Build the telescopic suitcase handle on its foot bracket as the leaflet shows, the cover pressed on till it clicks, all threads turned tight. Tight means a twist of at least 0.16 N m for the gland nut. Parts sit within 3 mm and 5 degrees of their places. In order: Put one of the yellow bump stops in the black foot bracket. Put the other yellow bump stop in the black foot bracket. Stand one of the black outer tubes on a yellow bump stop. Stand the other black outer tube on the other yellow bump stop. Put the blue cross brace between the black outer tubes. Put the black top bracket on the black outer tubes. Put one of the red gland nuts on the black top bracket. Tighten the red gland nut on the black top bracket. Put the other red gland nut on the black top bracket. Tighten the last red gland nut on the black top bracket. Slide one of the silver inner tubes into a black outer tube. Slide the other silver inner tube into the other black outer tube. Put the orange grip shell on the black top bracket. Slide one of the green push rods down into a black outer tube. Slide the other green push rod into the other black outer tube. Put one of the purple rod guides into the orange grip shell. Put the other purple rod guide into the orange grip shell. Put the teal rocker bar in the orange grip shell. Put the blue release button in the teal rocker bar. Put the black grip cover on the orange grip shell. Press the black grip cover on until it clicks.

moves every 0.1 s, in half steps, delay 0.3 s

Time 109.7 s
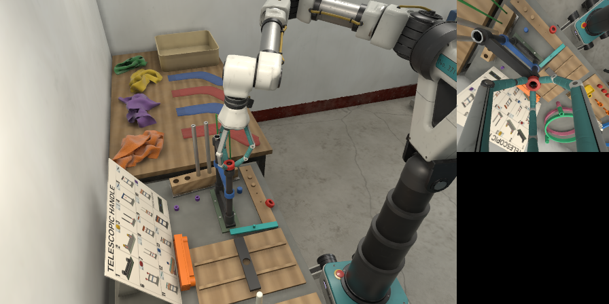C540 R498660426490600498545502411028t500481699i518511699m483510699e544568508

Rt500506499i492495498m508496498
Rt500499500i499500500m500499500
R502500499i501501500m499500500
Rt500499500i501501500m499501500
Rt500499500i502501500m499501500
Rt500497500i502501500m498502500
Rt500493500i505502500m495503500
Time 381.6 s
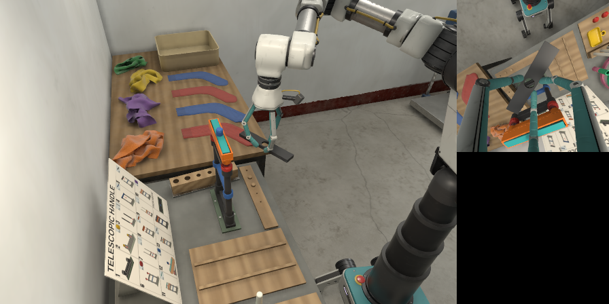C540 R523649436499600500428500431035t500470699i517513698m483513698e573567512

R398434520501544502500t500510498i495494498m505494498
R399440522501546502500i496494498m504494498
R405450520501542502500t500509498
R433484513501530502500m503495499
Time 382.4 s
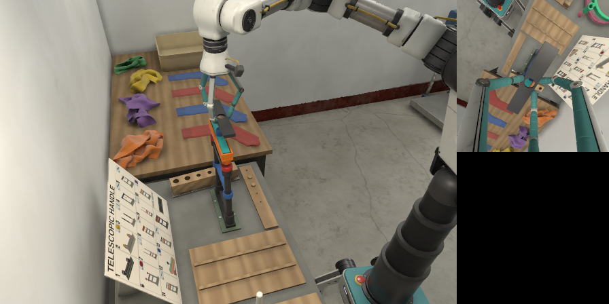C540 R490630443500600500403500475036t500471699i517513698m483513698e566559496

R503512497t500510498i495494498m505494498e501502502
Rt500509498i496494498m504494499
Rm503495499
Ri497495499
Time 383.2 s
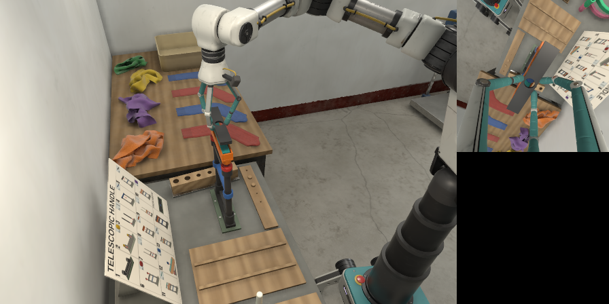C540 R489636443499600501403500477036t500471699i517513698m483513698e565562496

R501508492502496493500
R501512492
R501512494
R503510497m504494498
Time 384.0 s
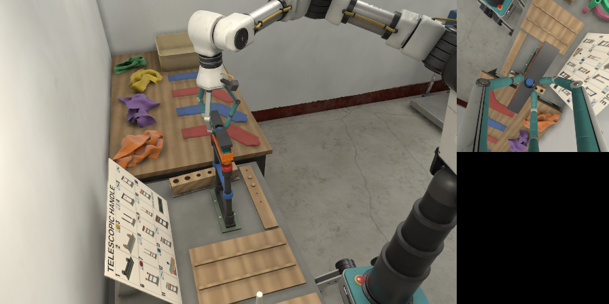C540 R489640443503600502403503475036t500471699i517513698m483513698e563563494

R506512498
R503510497
R503506497
R503504497
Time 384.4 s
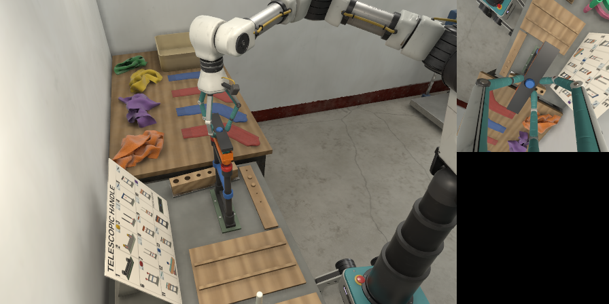C540 R489642443503600501403503475036t500471699i517513698m483513698e563565494

hold
hold
hold
hold
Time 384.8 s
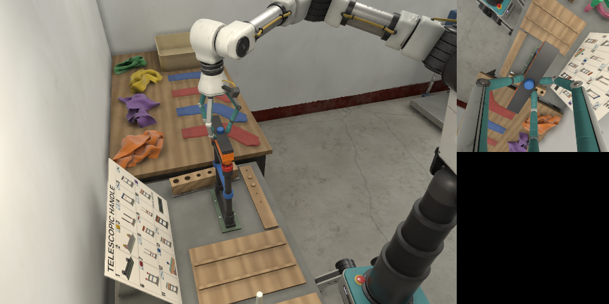C540 R489644443503600502403503475036t500471699i517513698m483513698e563565495

hold
Rt500507499i497495499m503496499
Rt500502500i499498500m501499500
Rt500499500i501500500m499500500
Rt500499500i501501500m499501500
Rt500499500i502501500m498501500
Rt500498500i502501500m498501500
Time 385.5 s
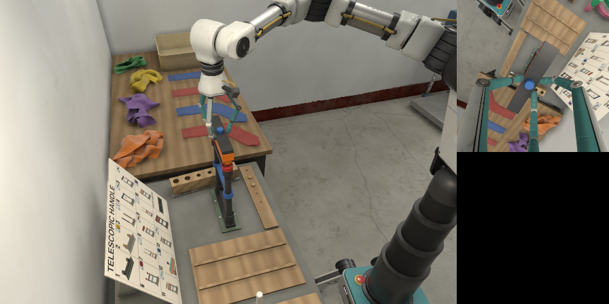C540 R489644443503600501403503475037t500470700i518514698m483514698e563566495

Rt500494500i507503500m493503500
Rt500492500i511504501m489504501
Rt500496500i510503501m490503501
Rm494502501
R502498499t500501500i503500500m497500500
hold
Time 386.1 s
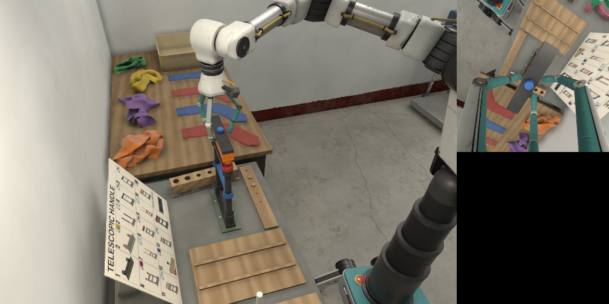C540 R489644443503600501403503475053t500463700i526517699m475517699e563566495

Ri501500500m499500500
hold
hold
R505482496
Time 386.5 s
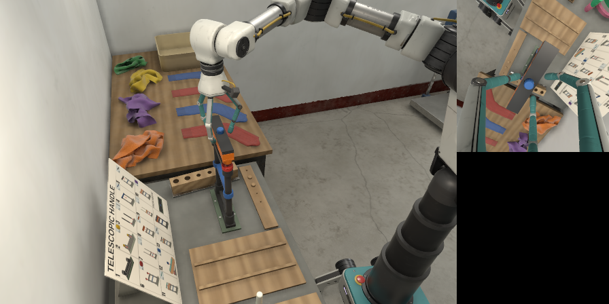C540 R489644443503600501403503475062t500462700i532518699m468518699e563566495

R509470498
R522472502500500503500
R538486508
R542498510498500504500e523494541
R535504508
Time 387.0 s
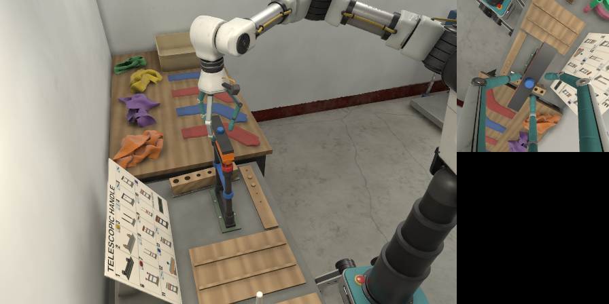C540 R490641443502600501403503475062t500462700i532518699m468519699e563565495

R521508504
R513514500
R507516499
R508520501
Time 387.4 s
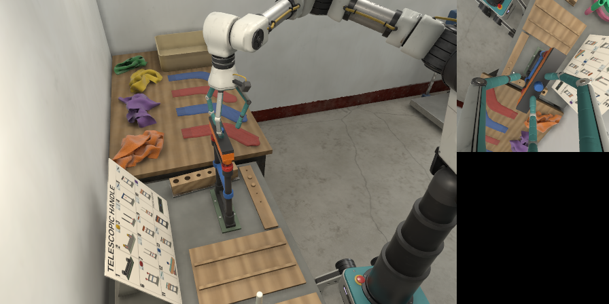C540 R496641444500600501403500475062t500462700i532518699m468519699e567563501

R508526501i501501501
R508530501
R506530501
Ri501502502
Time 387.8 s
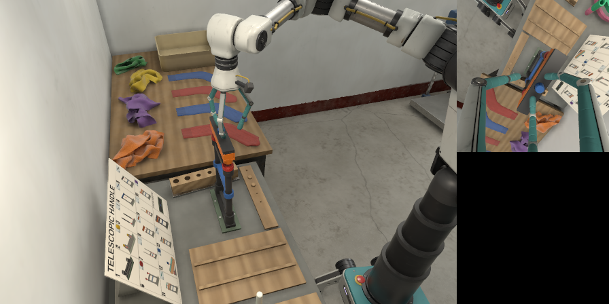C540 R497642445499600500403499475062t500462700i532518698m468518699e568564503

R504528502m500501502
Ri502502503
Rm500502503
R504526502i502503503
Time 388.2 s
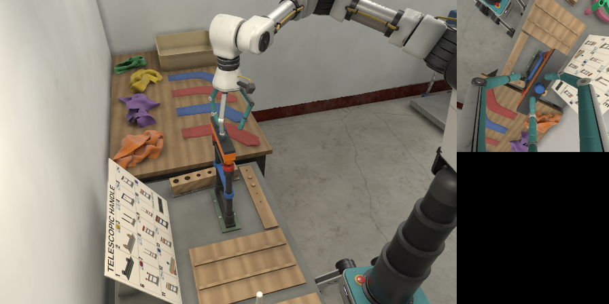C540 R497642444498600500403498475062t500462700i532518698m467518698e568564504

R504518502i502503503
R504506502
R504494499
R504482499i502502502
R503468497
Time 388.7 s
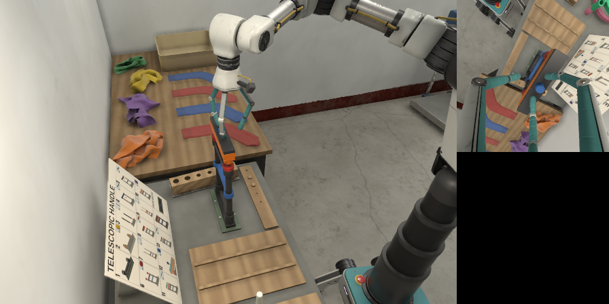C540 R497642445498600500403498475062t500462700i532519699m468519700e568564504

R505458496i500499499m500499499
R505462496
R505472496i499498499m500499499
R503482497i499499499e503488497
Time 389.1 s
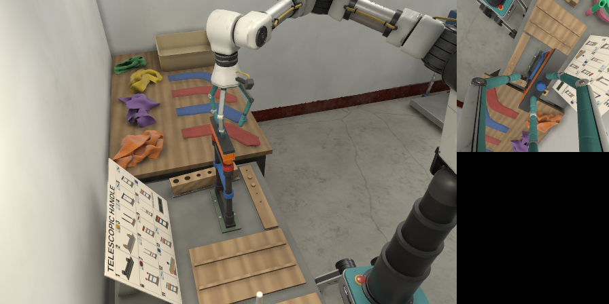C540 R497639445500600500403500475065t500462700i534521702m467520701e568563503

R503488497e502494499
Re503496500
hold
R502496499
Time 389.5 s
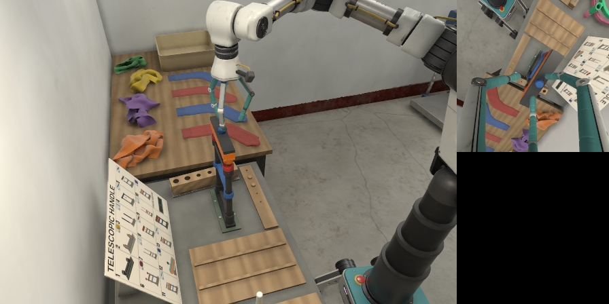C540 R498635445500600501403500475062t500462700i532519700m468519700e569561503

hold
hold
R513490494t500498500i502501500m498501500
R529480492t500492500i507504500m493504500
R550464486t500487500i512507500m488506500
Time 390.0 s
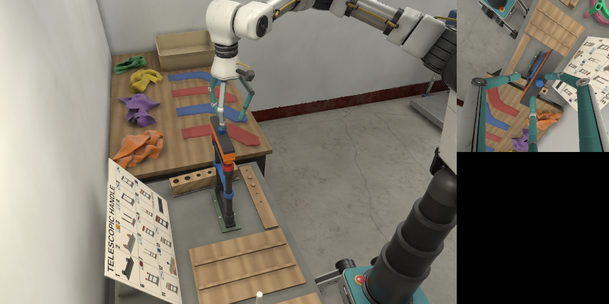C540 R498634445500600501403501475062t500462700i532519700m468519700e569560502

R567454482m490505500
R576448480
R577448481500502500500
R566454483
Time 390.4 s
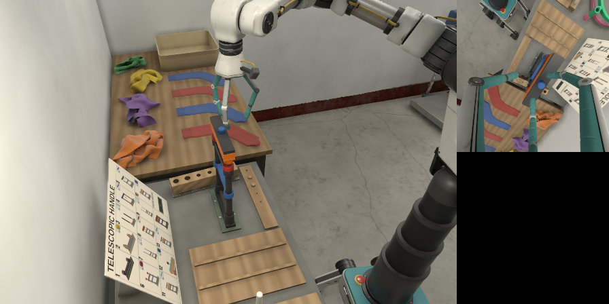C540 R502631444500600501403500475079t500454700i539523700m461523700e571558504

R551466487e518480513
R532478489
R521486491
R513490494
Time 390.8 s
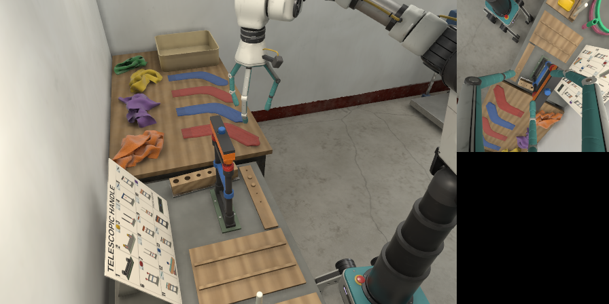C540 R514622441499600500403499476089t500449700i544526700m456525700e576554509

R510492497
hold
hold
hold
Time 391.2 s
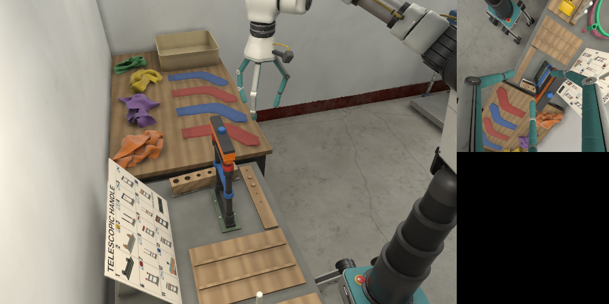C540 R519619440500600501403500476089t500449700i544526700m456525700e577552510

hold
hold
hold
hold
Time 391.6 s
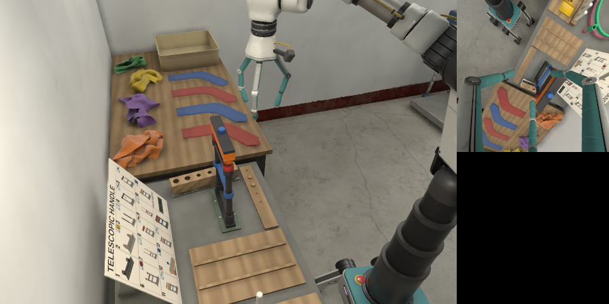C540 R519619440500600500403500476089t500449700i544526700m456525700e578552510

hold
hold
hold
hold
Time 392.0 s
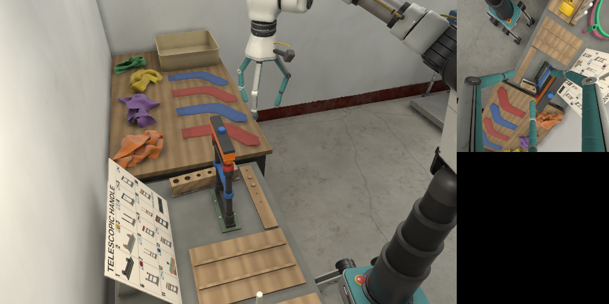C540 R519619440500600500403500476089t500449700i544526700m456525700e578552510

hold
hold
hold
hold
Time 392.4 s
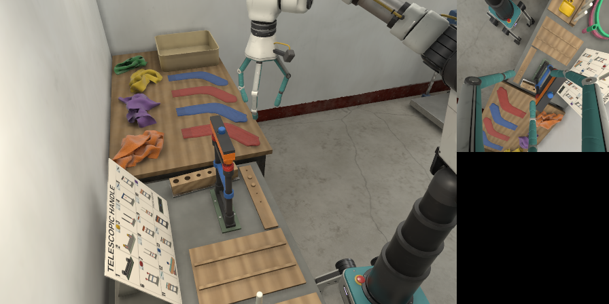C540 R519619440500600500403500476089t500449700i544526700m456525700e578552510

done
